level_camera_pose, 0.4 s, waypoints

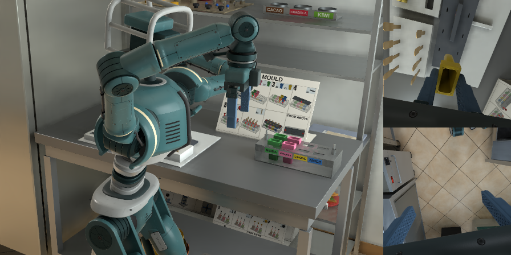R 120 439 1213, 0 100 0, 33 0 94, 110. L -40 722 2170, 0 100 1, 49 -1 87, 29. Base. Camera 930, 1 36 93, 100 -2 0
R530610553500600500533500594110 L490681792500600501549499587029 B500500500

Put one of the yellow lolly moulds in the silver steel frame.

L527680781500600500549500587023
